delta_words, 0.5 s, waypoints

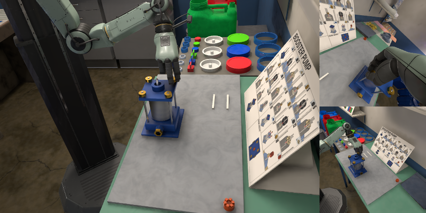R -14 542 873, 1 100 0, -4 0 -100, 9, tips 30 46 146, 31 68 148, 8 80 151, -13 50 68. Base. Camera 1548, -8 61 79, 99 13 0

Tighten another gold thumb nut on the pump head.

R left 6 down 1 tipleft 1 open 32t486478502i499517500m500503499r500499510 B500500500
